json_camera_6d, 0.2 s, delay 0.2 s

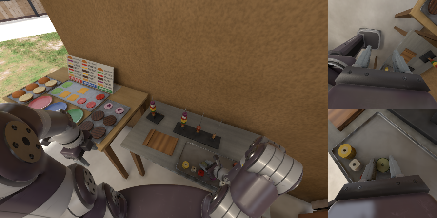R 267 364 863, -34 4 94, 86 -38 33, 38. L -308 192 539, 0 68 73, 10 -73 68, 60. Base. Camera 908, 0 -68 -73
{"right": {"position": [0.267, 0.364, 0.863], "rotation": [-0.368, -0.925, -0.095, 0.865, -0.378, 0.331], "gripper": 0.038}, "left": {"position": [-0.308, 0.192, 0.539], "rotation": [-0.995, -0.073, 0.070, 0.101, -0.726, 0.680], "gripper": 0.060}, "base": [0.000, 0.000, 0.000]}

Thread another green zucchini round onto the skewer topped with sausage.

{"right": {"position": [0.268, 0.331, 0.839], "rotation": [-0.362, -0.928, -0.092, 0.870, -0.371, 0.325], "gripper": 0.035}, "left": {"position": [-0.308, 0.192, 0.539], "rotation": [-0.995, -0.072, 0.071, 0.101, -0.726, 0.680], "gripper": 0.060}, "base": [0.000, 0.000, 0.000]}
